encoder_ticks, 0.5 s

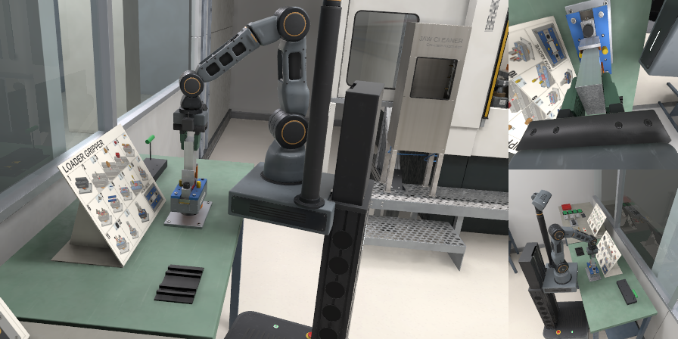R joints -30 -2 131 -1 51 106, 328 153 1098, 0 -1 -100, -97 -25 0, 28. Torso joints 591. Base. Camera -263 1348 1516, 28 -89 -34, -94 -32 6
1706,2021,3541,2042,2630,3250,28,591,0,0,2048

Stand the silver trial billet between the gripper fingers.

1705,2036,3552,2042,2605,3251,15,591,0,0,2048
